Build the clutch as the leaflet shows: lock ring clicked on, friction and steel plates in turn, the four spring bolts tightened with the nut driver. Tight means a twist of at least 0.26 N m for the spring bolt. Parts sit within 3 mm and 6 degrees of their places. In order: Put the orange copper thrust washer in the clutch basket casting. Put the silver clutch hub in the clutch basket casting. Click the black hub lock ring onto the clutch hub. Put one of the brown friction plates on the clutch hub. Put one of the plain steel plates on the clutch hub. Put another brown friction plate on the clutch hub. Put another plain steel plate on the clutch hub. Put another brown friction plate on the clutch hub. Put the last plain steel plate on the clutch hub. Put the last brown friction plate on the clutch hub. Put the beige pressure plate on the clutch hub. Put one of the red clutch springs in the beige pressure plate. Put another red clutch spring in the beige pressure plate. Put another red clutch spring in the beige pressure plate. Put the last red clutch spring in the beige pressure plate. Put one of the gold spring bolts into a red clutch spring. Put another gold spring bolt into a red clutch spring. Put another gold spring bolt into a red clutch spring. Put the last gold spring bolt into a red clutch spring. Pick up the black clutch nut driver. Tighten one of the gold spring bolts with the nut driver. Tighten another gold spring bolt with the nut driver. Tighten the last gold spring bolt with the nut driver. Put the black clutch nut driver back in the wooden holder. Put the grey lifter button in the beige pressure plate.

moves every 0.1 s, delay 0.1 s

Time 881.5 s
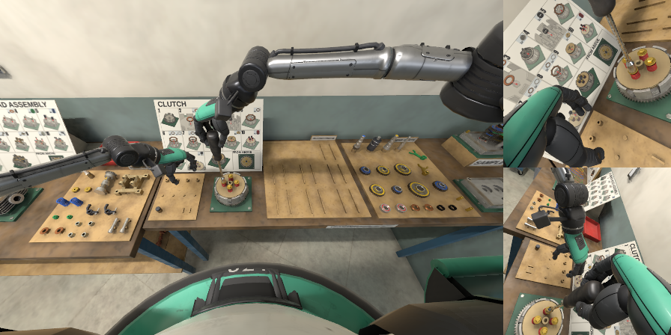C551 R473577336497600500405497532023t515529624i521566625m504569625r487562622l473564610e579520306 L439619341500600500445500417060t515491624i523416626m506416625r490459566l479461559e377545257 E497551

R499502498500541499500e492507504
R497502499500546500500
R496502500501551500500
R496502500501554499500
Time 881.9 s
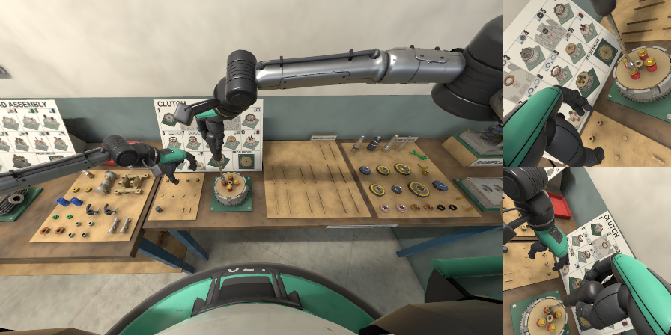C551 R472577336497600501436498577023t514529624i521566625m504569625r487562622l473564610e574520307 L439618341500600500445500417060t515491624i523416626m506416625r490459566l479461559e376545257 E497551

R497501500501554499500e449496507
R497501501500554499500e445495503
R497501501500555499500e443496499
R498501501501555499500
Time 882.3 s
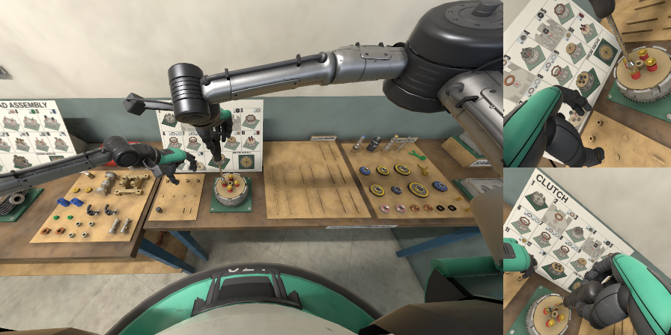C551 R471577336498600502519498598023t514529624i521566625m504569625r487562622l473564610e550518309 L439619341500600500445500417060t515491624i523416626m506416625r490459566l479461559e377545257 E497551

R498500501501554499500
R498500502500554499500
R499500502500554499500e454501486
R501500501500554499500e455486481
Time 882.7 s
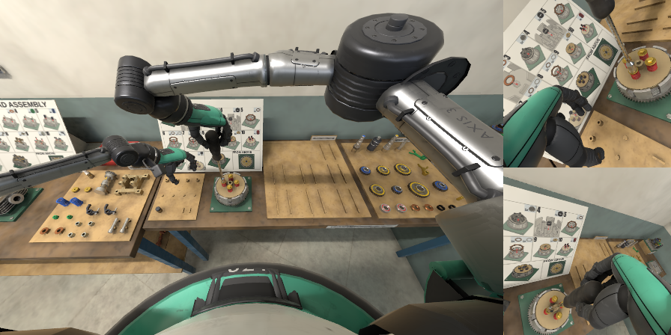C551 R471577337500600502578498563023t514529624i521566625m504569625r487562622l473564610e534522308 L439619341500600500445500417060t515491624i523416626m506416625r490459566l479461559e377545257 E497551

R501499501501548500500e461485481
R500499501501528501500
hold
hold
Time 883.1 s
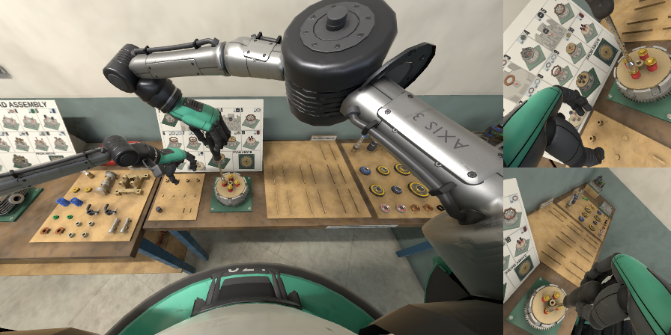C551 R471578338502600502600498504023t514529624i521566625m504569625r487562622l473564610e520518301 L439619341500600500445500417060t515491624i523416626m506416625r490459566l479461559e377545257 E497551

hold
hold
hold
R499500500
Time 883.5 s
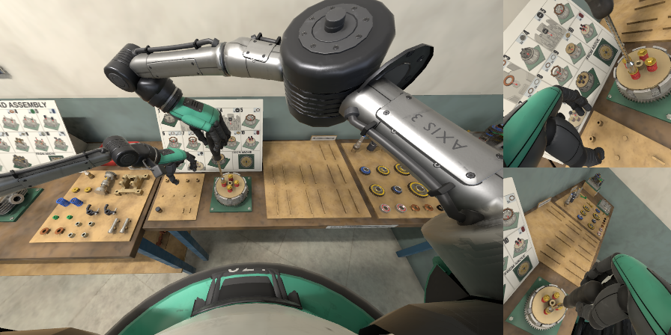C551 R471578338501600502600498503023t514529624i521566625m504569625r487562622l473564610e520518301 L439619341500600499445500417060t515491624i523416626m506416625r490459566l479461559e377545257 E497551

R499500500
hold
hold
R503500498
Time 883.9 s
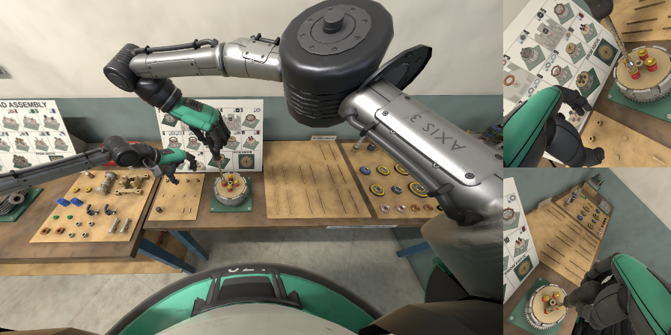C551 R471578338502600502600498503023t514529624i521566625m504569625r487562622l473564610e520518301 L439619341500600499445500417060t515491624i523416626m506416625r490459566l479461559e377545257 E497551

R505501496t503523492i499485495m500489496
R504500497t501508498i500495499m500496499
R502500499t500499500i500501500m500501500r500501500l500501500
Rt500499500i500501500m501502500r500502500l500502500
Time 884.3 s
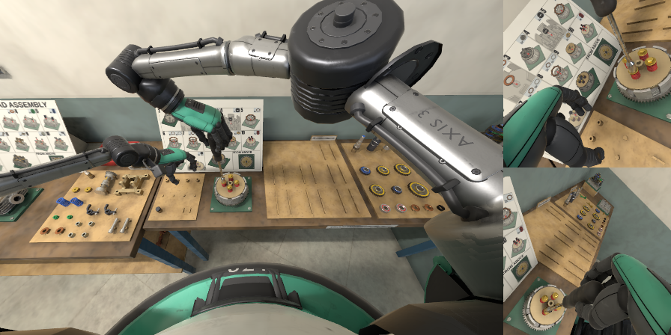C551 R472578337501600502600499504025t515528624i521567625m503569625r487562622l473564610e522518302 L439619341500600500445500417060t515491624i523416626m506416625r490459566l479461559e377545257 E497551

Rt500499500i500502500m501502500r500503500l500503500
Rt500498500i500502500m500502500r500503500l500503500
Rt500495500i500504500m500504500r500506500l500506500
Rt500494500i500504500r500508500l500509500
Rt500496500i500502500m500501500l500507500
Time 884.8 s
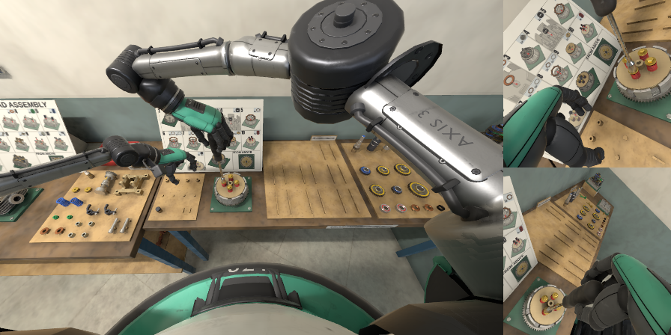C551 R472578337501600502600499504031t514525624i521570626m504572625r487566622l473568610e522518302 L439619341500600499445500417060t515491624i523416626m506416625r490459566l479461559e377545257 E497551

Rm500498500
R500500500500496500500t501497501i500502500m500501500r500504500l500504500
R500501500499475499500t501495501i500505500m500504500r500506500l500506500e516501507
R501501500499453500500e534507516
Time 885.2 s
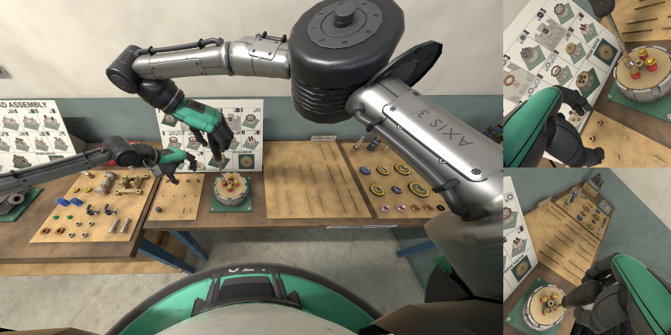C551 R472578337501600502600498506037t514521624i522573626m504573625r487573622l473575610e522518302 L439619341500600499445500417060t515491624i523416626m506416625r490459566l479461559e377545257 E497551

R501500500499443501500t500497500e546505517
R501499501499441501500e548499513
R500500500500440500500
R500501499499440500500
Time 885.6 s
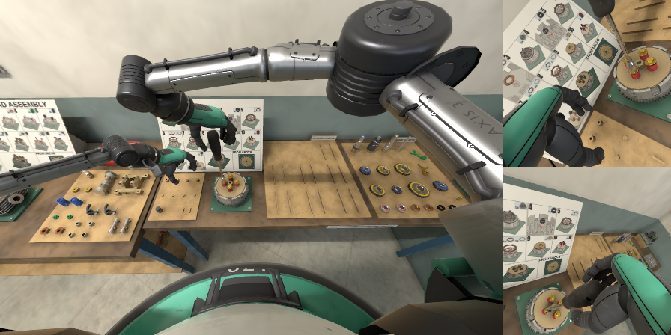C551 R472578337500600501568499573046t515516625i522577626m504577625r487578622l473580610e539518308 L439618341500600499445500417060t515491624i523416626m506416625r490459566l479461559e377545256 E497551

R500501498499440500500
R500501499499440500500
R500501499499440500500
R501501499498441501500
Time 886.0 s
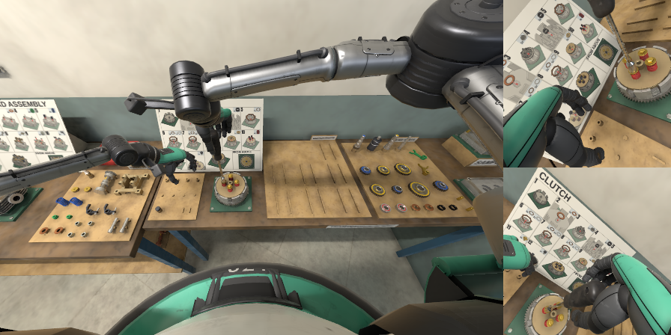C551 R472577337500600501486499599047t515516625i522577626m504577625r487578622l473580610e561518309 L439618341500600500445500417060t515491624i523416626m506416625r490459566l479461559e377545256 E497551

R501501499498446501500e536509493
R500500500499452501500
R500500500499456501500
R500500501498456501500
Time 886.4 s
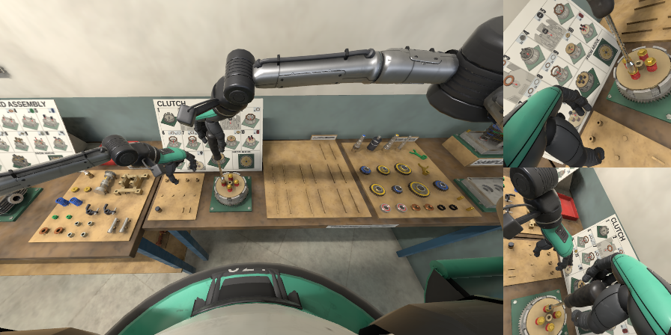C551 R472577336500600501419500559047t515516625i522577626m504577625r487578622l473580610e575521307 L439618341500600499445500417060t515491624i523416626m506416625r490459566l479461559e376545256 E497551

R501500501498456501500
R501500501498453501500
R501500501499450500500
R501500501499447500500
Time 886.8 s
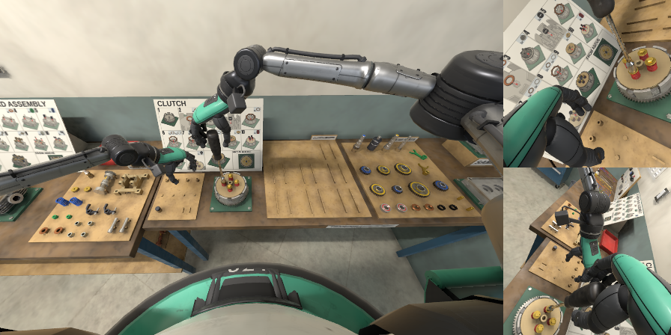C551 R473577337500600500401500488047t515516625i522577626m504578625r487578622l473580610e571533309 L439618341500600500445500417060t515491624i523416626m506416625r490459566l479461559e376545256 E497551

R501500501499443500500
R500499501499440500500t500506500i499495500m500495500r500495500l500497500
R500499500499440500500e431490499
R500499499499449500500t500509500i500491500m500491500r500491500l500493500e438483495
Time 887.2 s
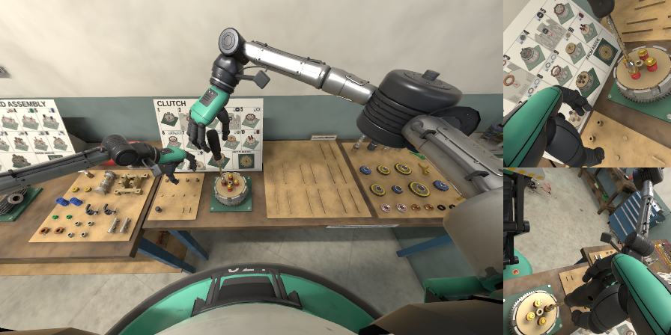C551 R473578337499600500434500425045t515517625i521577626m504577625r487577622l473580610e554536310 L439618341500600499445500417060t515491624i523416626m506416625r490459566l479461559e376545256 E497551

R500497499500471499500t500505500i500494500m500495500r500495500l500490500
Rt500505500i500494500m500495500r500495500l500491500
Rt500502500i500495500m500495500r500495500l500496500
Rt501511497i500494498m500497499r500494500l500496500
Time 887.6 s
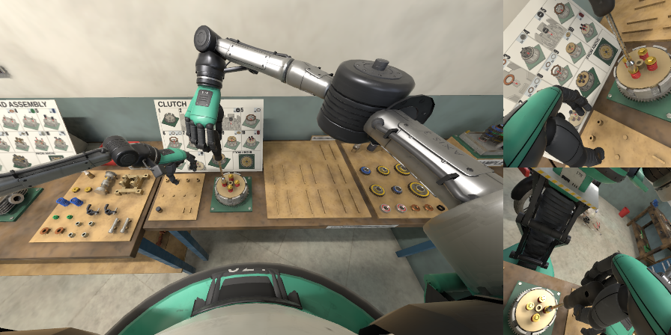C551 R473578337499600500476500403030t515524625i521569626m504569625r487569622l472570610e539532309 L439619341500600499445500417060t515491624i523416626m506416625r490459566l479461559e377545257 E497551

Rt502523493i500489497m500495498
R499500500500509500500t503530489i499487495m500495497
R499501499500532500500i499485495m501493497e539503506
R501501499501551500500t503529489i499482495m501491497
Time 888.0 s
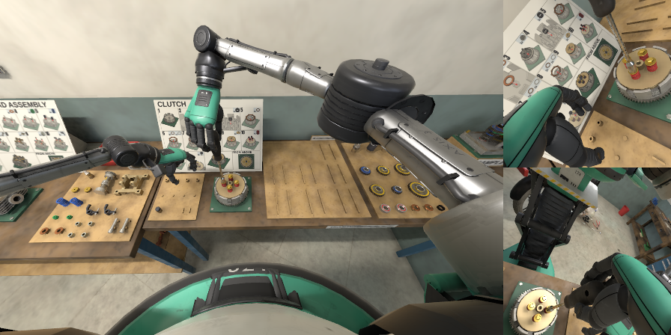C551 R473578337500600500471500404026t515528624i521568625m504568625r487564622l472566610e540532309 L439619341500600499445500417060t515491624i523416626m506416625r490459566l479461559e377545256 E497551

R502501498500560500500t503530488i499480494m501489497e568499501
R501501498500560500500m500489496
R499501498500557500500i498479493m500488496r500498500l500498499
R497501498501554501500t503527490i499481494m501489496e538474492
